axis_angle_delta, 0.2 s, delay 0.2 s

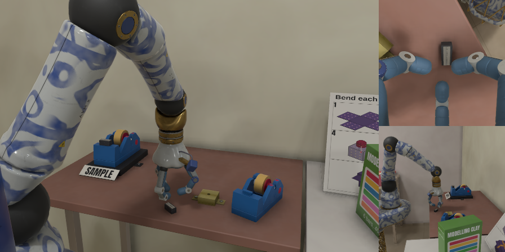R 290 -296 42, 2 1 -100, 14 99 2, 28, tips 0 -22 132, 19 11 132, -18 11 132. Base. Camera -445 -171 449, 93 -22 -29, -23 -97 0

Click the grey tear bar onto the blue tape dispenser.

position: 0.1 0.5 -1.1; rotation: -0.36 0.45 0.82 2.3; gripper: 2.8; thumb: 0.0 0.1 0.0; index: 0.1 0.0 0.0; middle: -0.1 0.0 0.0
base: 0.0 0.0 0.0
